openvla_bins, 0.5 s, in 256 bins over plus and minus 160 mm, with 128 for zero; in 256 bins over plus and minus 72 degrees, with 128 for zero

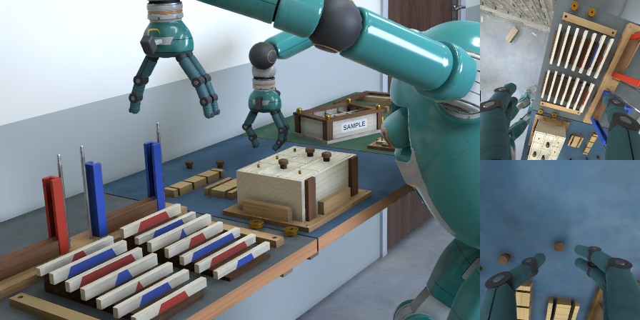R 70 -45 2108, 5 96 27, 91 7 -42, 44, tips 0 -31 145, 12 30 146, -12 30 147. L -116 -92 1353, 5 96 27, -92 -6 39, 126, tips 0 75 145, 12 -74 147, -12 -74 147. Base. Camera 598, -5 -96 -27

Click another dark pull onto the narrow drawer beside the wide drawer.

129 135 130 128 127 128 91 128 128 128 128 128 128 128 128 128 128 128 128 128 128 128 255 128 128 128 128 128 128 128 128 128 128 128 128
